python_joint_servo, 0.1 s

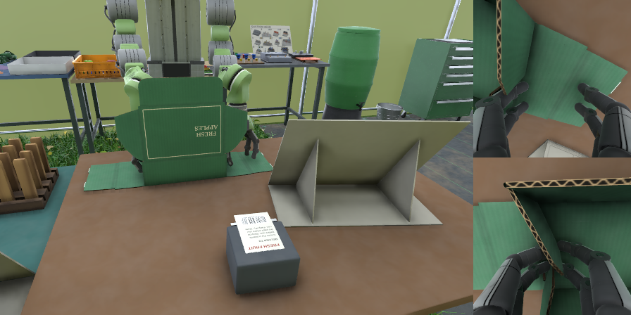R joints -12 32 36 25 37 -114 -47, 633 -80 13, 0 0 -100, -11 99 0, 0, tips 18 0 142, 18 15 142, -18 6 142, -18 -10 143. L joints 0 9 58 33 36 -116 -24, 608 207 28, 11 5 -99, -46 89 -1, 77, tips 19 48 147, 18 -46 147, -18 -48 147, -18 47 147. Torso joints 649. Base. Camera 1495 38 486, -88 16 -45, 16 99 3
right.servo_j([-0.211, 0.560, 0.625, 0.443, 0.652, -1.988, -0.816])
right.gripper.move(0.000)
right.move_thumb(0.018, 0.000, 0.142)
right.move_index(0.018, 0.015, 0.142)
right.move_middle(-0.018, 0.006, 0.142)
right.move_ring(-0.018, -0.010, 0.143)
left.servo_j([-0.005, 0.154, 1.019, 0.583, 0.626, -2.019, -0.422])
left.gripper.move(0.077)
left.move_thumb(0.019, 0.048, 0.147)
left.move_index(0.018, -0.046, 0.147)
left.move_middle(-0.018, -0.048, 0.147)
left.move_ring(-0.018, 0.047, 0.147)
torso.move(0.649)
base.move(0.000, 0.000, 0.000)

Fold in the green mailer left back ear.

right.servo_j([-0.215, 0.564, 0.592, 0.441, 0.636, -1.952, -0.826])
right.move_thumb(0.018, 0.006, 0.139)
right.move_index(0.018, 0.012, 0.143)
right.move_middle(-0.018, 0.002, 0.140)
right.move_ring(-0.018, -0.006, 0.142)
left.servo_j([-0.054, 0.197, 0.972, 0.583, 0.630, -2.007, -0.596])
left.gripper.move(0.079)
left.move_index(0.018, -0.047, 0.147)
torso.move(0.648)
